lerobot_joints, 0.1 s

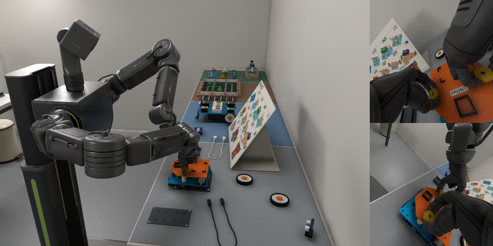R joints 102 40 -108 107 120 -49 -42, 450 -54 75, 0 -2 -100, -9 100 -2, 19, tips 12 25 104, 20 57 105, 5 56 105, -9 35 47, -18 35 43. L joints 126 15 -128 125 71 -68 128, 448 51 76, 0 0 -100, -96 -29 1, 20, tips 14 -24 104, 20 -56 105, 5 -56 105, -8 -36 47, -18 -35 43. Torso joints 612. Base. Camera 606 -979 645, -15 91 -38, 99 16 -1
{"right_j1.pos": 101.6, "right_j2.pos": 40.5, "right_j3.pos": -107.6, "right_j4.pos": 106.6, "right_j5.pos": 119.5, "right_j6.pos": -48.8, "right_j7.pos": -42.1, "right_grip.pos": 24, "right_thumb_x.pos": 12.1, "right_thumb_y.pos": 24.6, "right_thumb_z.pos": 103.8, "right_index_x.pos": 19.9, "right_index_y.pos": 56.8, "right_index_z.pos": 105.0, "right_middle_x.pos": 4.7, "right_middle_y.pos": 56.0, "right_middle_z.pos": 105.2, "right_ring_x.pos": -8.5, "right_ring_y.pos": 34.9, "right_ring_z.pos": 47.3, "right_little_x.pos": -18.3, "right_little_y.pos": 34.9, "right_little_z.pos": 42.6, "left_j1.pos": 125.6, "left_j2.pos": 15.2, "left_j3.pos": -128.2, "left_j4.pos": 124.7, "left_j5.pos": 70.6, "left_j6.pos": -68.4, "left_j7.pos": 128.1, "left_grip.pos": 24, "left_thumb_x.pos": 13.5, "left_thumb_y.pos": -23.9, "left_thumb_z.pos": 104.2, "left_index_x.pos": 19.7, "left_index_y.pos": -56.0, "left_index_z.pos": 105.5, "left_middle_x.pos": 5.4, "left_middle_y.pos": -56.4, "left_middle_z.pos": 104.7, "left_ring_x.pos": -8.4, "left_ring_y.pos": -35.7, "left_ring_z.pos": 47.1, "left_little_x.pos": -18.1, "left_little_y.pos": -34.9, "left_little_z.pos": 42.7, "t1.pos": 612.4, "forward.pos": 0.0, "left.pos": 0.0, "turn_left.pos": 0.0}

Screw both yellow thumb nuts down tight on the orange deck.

{"right_j1.pos": 112.9, "right_j2.pos": 41.1, "right_j3.pos": -120.5, "right_j4.pos": 118.2, "right_j5.pos": 93.8, "right_j6.pos": -33.1, "right_j7.pos": 7.8, "right_grip.pos": 6, "right_thumb_x.pos": 13.2, "right_thumb_y.pos": 34.5, "right_thumb_z.pos": 101.1, "right_index_x.pos": 19.1, "right_index_y.pos": 52.4, "right_index_z.pos": 104.0, "right_middle_x.pos": 4.7, "right_middle_y.pos": 50.9, "right_middle_z.pos": 103.7, "right_ring_x.pos": -8.8, "right_ring_y.pos": 34.3, "right_ring_z.pos": 48.1, "right_little_x.pos": -18.0, "right_little_y.pos": 34.9, "right_little_z.pos": 42.4, "left_j1.pos": 124.7, "left_j2.pos": 26.4, "left_j3.pos": -130.0, "left_j4.pos": 129.1, "left_j5.pos": 56.7, "left_j6.pos": -53.6, "left_j7.pos": 103.5, "left_grip.pos": 6, "left_thumb_x.pos": 13.1, "left_thumb_y.pos": -34.8, "left_thumb_z.pos": 101.0, "left_index_x.pos": 19.0, "left_index_y.pos": -50.9, "left_index_z.pos": 104.1, "left_middle_x.pos": 5.3, "left_middle_y.pos": -52.0, "left_middle_z.pos": 103.1, "left_ring_x.pos": -8.8, "left_ring_y.pos": -35.2, "left_ring_z.pos": 46.8, "left_little_x.pos": -17.8, "left_little_y.pos": -34.9, "left_little_z.pos": 42.6, "t1.pos": 613.1, "forward.pos": 0.0, "left.pos": 0.0, "turn_left.pos": 0.0}
